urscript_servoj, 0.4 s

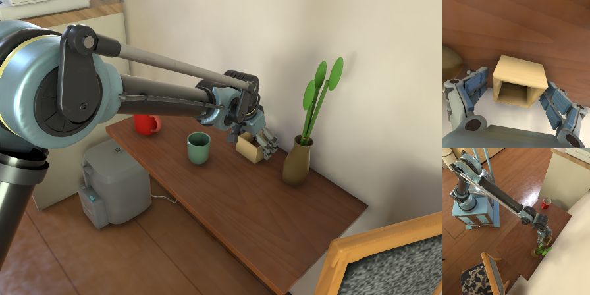R joints -59 40 120 -7 66 15, 743 758 36, 30 30 -91, -71 71 0, 112. Camera 612 -54 690, 3 77 -64, 100 3 7
servoj([-1.0295, 0.6895, 2.0937, -0.1225, 1.1468, 0.2693])
rq_move(18)

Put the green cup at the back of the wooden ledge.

servoj([-1.0348, 0.6334, 2.0605, -0.1249, 1.1471, 0.2751])
